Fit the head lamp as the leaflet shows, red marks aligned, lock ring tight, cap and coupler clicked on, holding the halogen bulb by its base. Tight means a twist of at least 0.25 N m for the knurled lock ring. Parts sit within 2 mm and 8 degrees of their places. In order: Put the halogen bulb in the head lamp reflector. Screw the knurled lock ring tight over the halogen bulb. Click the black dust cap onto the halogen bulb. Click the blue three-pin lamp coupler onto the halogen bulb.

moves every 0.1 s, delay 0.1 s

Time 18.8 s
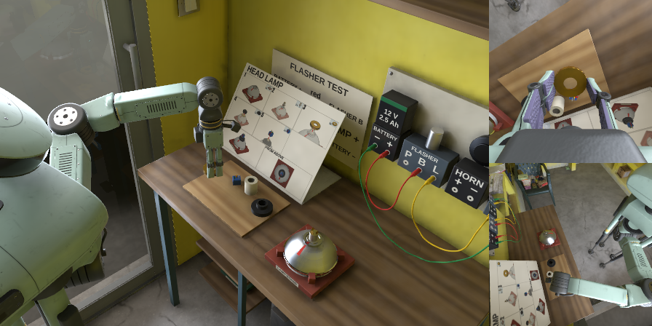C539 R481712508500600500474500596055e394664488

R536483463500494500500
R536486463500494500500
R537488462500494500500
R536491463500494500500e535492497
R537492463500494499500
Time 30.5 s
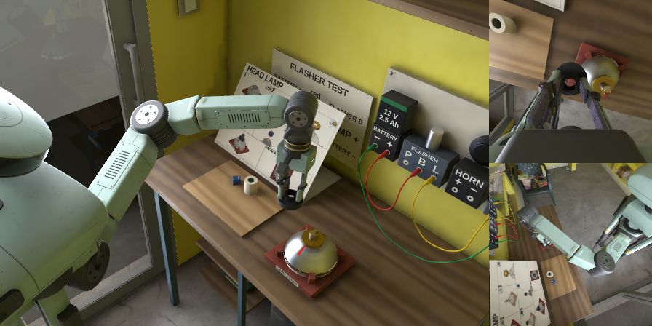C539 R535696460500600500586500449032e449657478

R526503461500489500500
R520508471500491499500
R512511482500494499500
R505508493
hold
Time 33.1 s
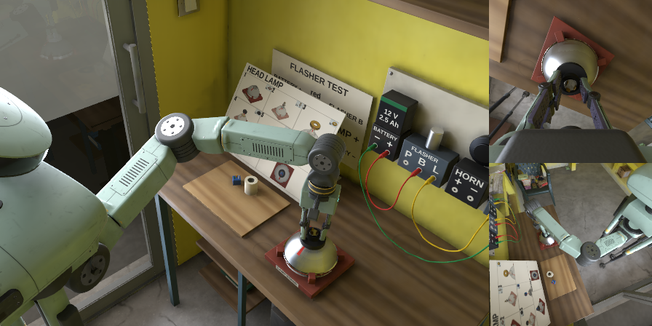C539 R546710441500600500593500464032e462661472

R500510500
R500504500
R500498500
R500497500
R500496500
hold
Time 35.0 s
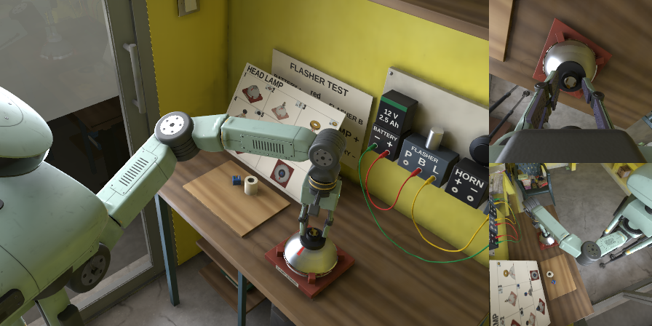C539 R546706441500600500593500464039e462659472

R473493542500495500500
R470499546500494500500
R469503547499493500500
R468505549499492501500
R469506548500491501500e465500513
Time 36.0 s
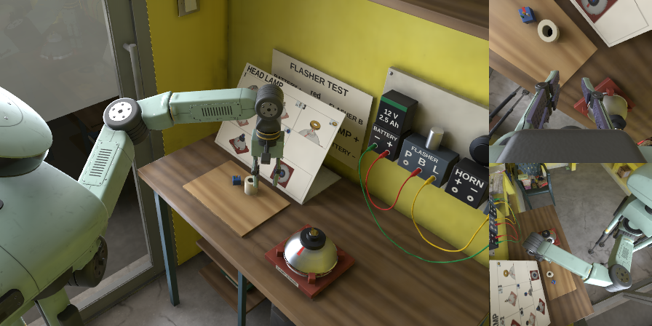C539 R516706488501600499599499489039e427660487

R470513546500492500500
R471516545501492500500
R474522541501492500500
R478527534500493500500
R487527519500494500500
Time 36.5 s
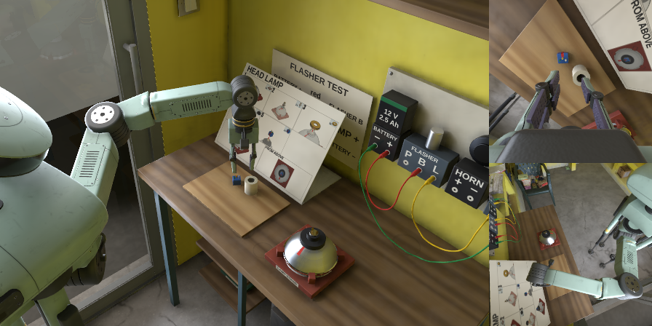C539 R501714512501600500600500504039e414666490

R496524506501496501500
R500514500
hold
R500500500
hold
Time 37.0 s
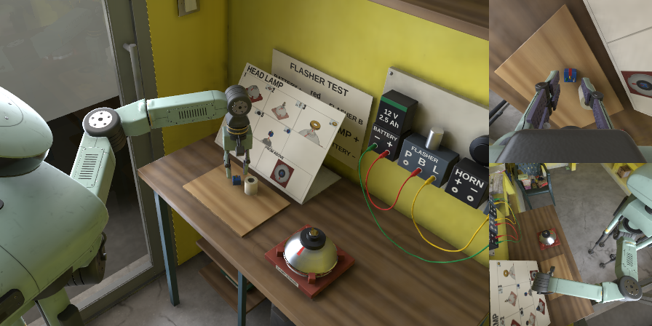C539 R498723517500600500599500510039e411670492

R500501500
R500506500
R500512500500501500500
R500515500
R500515500
R500512500
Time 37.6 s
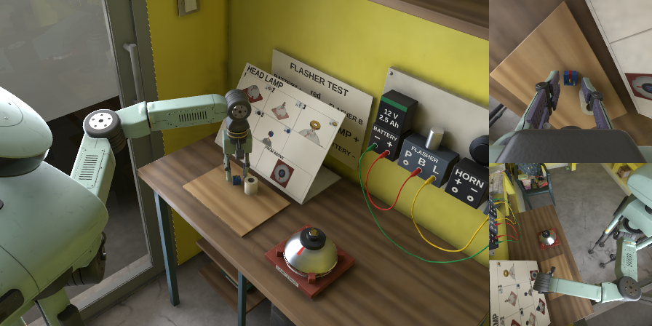C539 R498728517500600500600500509039e411672492

R500509500
hold
hold
hold
R500500500500500500461
hold
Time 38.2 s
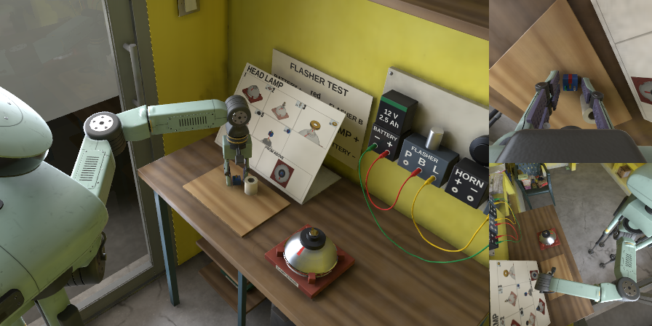C539 R498731517500600500600500509039e411674493

hold
hold
hold
hold
hold
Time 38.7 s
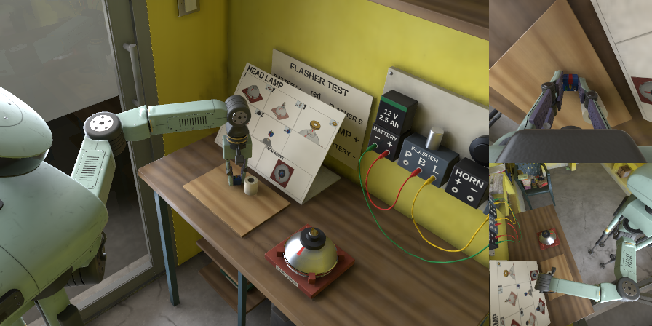C539 R498732517500600500600500509025e411674493

hold
hold
hold
R500498500
R500496500
R500489500
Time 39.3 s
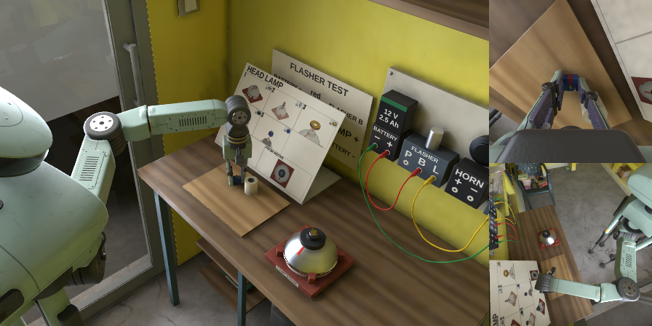C539 R498731517500600500600500509024e411674493

R500481500500499499500
R501468499500495499500
R503459495500489500500
R510458484500482501500
R518464472500476501500
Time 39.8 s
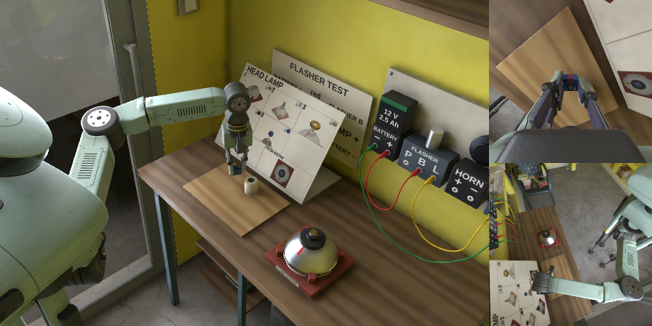C539 R498718516501600500598499517024e412668491

R524470463500470500500
R527477459499466500500
R528483457499464500500
R528486456500463500500e524486491
R528488455500463500500e525493493
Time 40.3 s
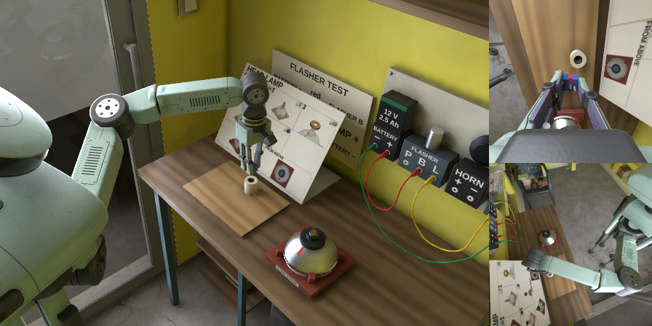C539 R510704498500600500575500566024e422656486

R528490456500464499500e526494492
R530492455500464499500e530499492
R530493454500463500500e532496489
R529495455499463500500e534499489
R529495455500464499500e533501488
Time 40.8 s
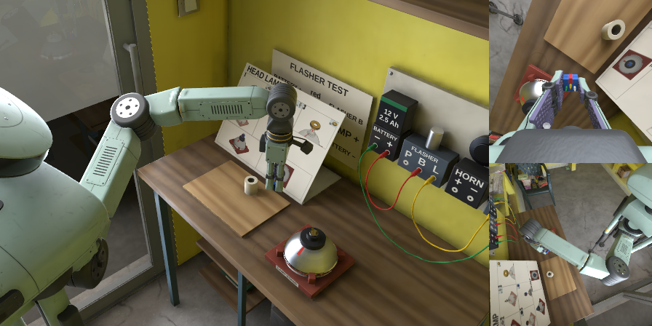C539 R525699474500600501518500598024e437653482

R529498455500464499500e533499485
R529500455500464500500e534500483
R528502456500467500500e534506484
R526505460500471499500
R519508471500478499500
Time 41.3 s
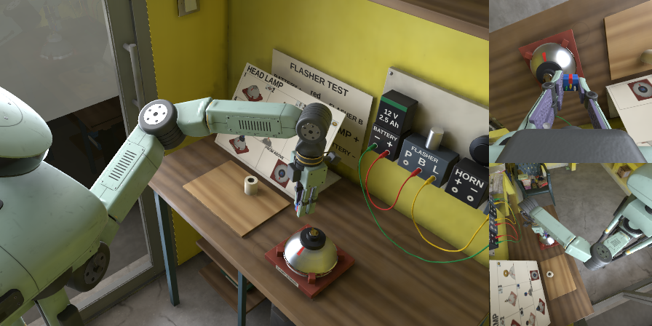C539 R540698450499600500456499590024e455654473

R511509482500485499500
R505507493499492499500
R502503498
R500500500500500500500
hold
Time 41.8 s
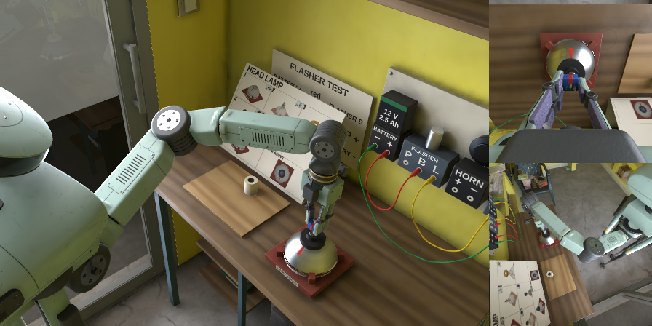C539 R546701441500600500435500576024e461654469

R500500500
R500502500
R500504500
R500505501
R500505501
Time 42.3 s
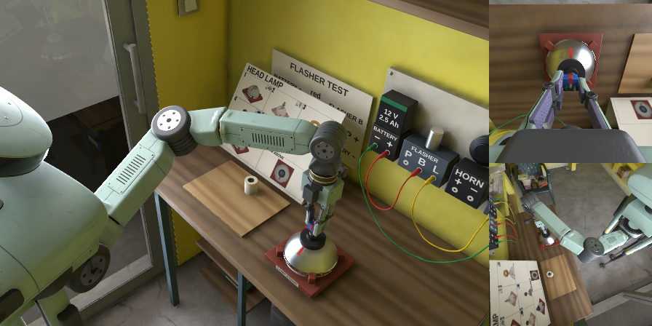C539 R546702441500600500436500577024e462654469

R500504500
R500503500
R500502500
hold
hold
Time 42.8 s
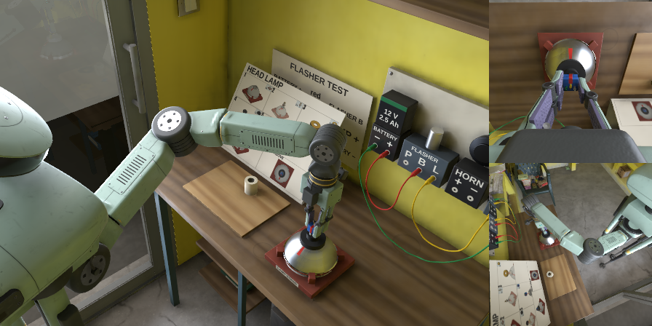C539 R546704441500600500436500577024e461655470

hold
R500504500
R500509500
R500511500
R500511500
R500512500
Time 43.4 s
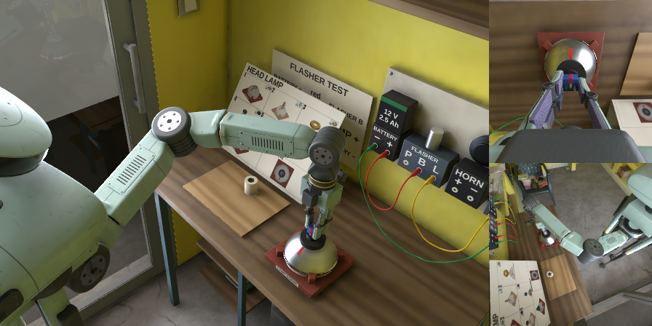C539 R546705441501600501436500577024e461656470

R500510500
R500504500
R500498500
R500497500
hold
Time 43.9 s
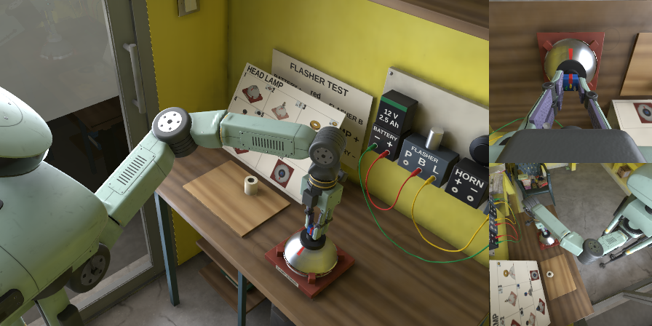C539 R546705441500600500436500577024e462656470

hold
R500496499500500500510
hold
hold
hold
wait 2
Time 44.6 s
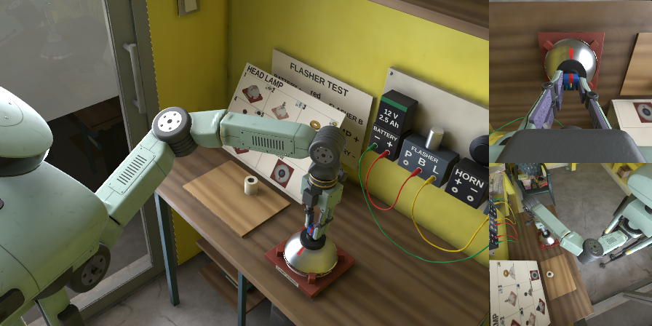C539 R546704441500600500436500577029e461656470

R500502501
hold
hold
hold
R500491500500500500540
R499480500500500500540
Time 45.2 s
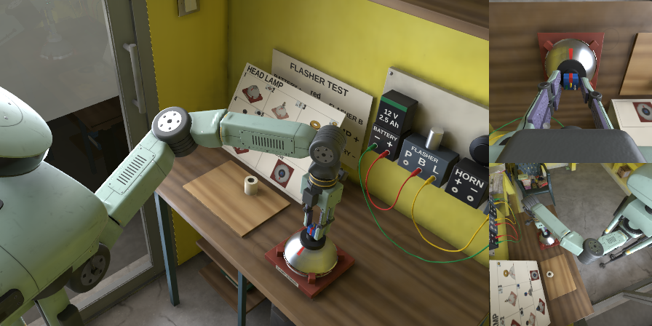C539 R546704441500600500436500577035e462656470

R495467498500500500540
R488460497500500500540
R474462492500500500540e485487503
R461470489500500501540e478494511
R455480488500500501540e472495514
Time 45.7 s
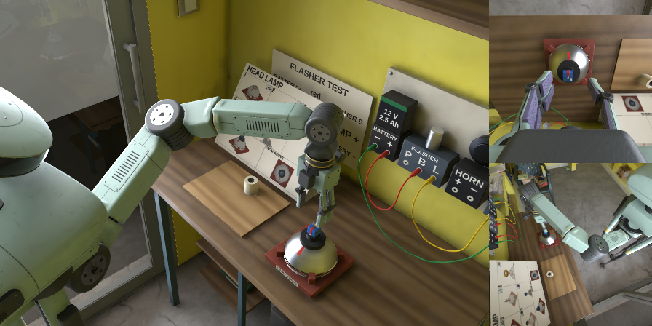C539 R541688439501600500436500577066e458649469

R455486488500500501540e470492512
R463491490500500501536e475493509
R474494493
R487498496
hold
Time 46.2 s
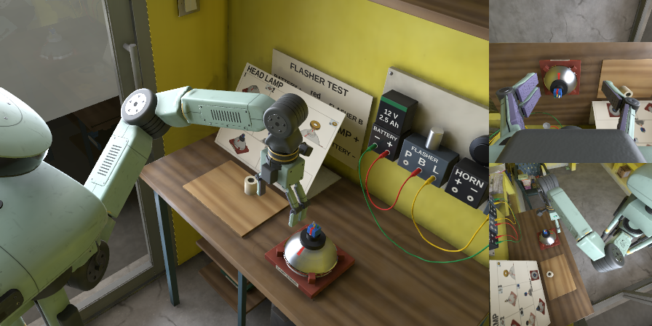C539 R521681434501600501436500577110e444646475

hold
hold
hold
hold
hold
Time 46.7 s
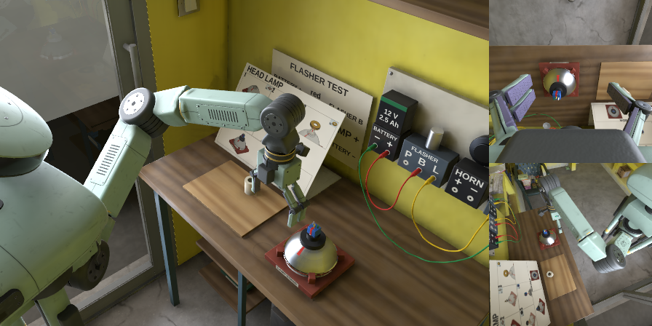C539 R520681434500600500436500577120e444646475

hold
hold
hold
hold
hold
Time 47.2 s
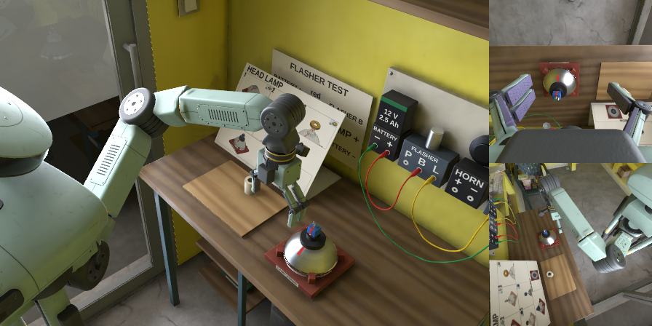C539 R520681434500600500436500577120e444646475

done
